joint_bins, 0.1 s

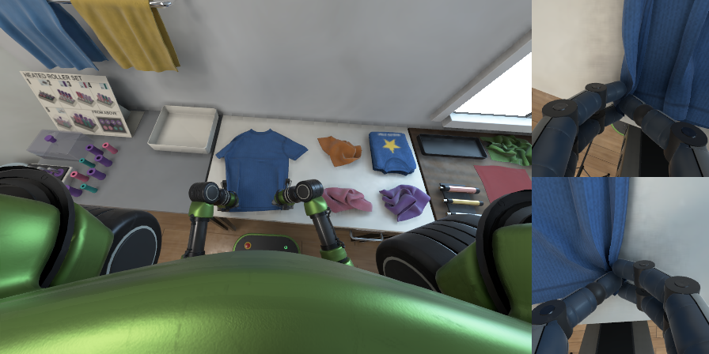R joints -21 -22 123 37 -84 114, 306 -64 802, 0 0 -100, -3 -100 0, 0, tips 0 -7 144, 12 2 146, -12 3 146. L joints -2 -30 131 29 -92 105, 283 186 810, 0 17 -98, 18 -97 -17, 0, tips 0 7 146, 12 -4 148, -12 -3 147. Torso joints 617. Base. Head 3 66. Camera 90 3 1600, 41 2 -91, 5 -100 0

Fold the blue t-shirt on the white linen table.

130 127 131 128 125 128 1 128 128 128 128 128 128 128 128 128 128 128 128 128 128 128 0 128 128 128 128 128 128 128 128 128 128 128 128 128 128 128
